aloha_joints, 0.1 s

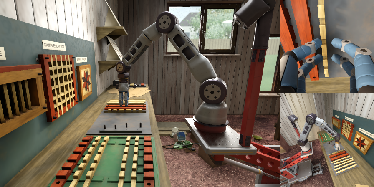R joints 27 32 104 1 45 -116, 778 -250 926, 0 1 -100, 2 100 1, 18, tips 18 -17 146, 18 17 146, -18 17 146, -18 -17 146. Torso joints 395. Camera 657 808 1245, 1 -97 -23, -100 -1 0
[0.474, 0.551, 1.807, 0.009, 0.783, -2.028, 0.14, 0.018, -0.017, 0.146, 0.018, 0.017, 0.146, -0.018, 0.017, 0.146, -0.018, -0.017, 0.146, 0.395]

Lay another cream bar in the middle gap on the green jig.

[0.481, 0.570, 1.809, 0.000, 0.758, -2.048, 0.14, 0.018, -0.017, 0.146, 0.018, 0.016, 0.146, -0.018, 0.017, 0.146, -0.018, -0.017, 0.146, 0.395]
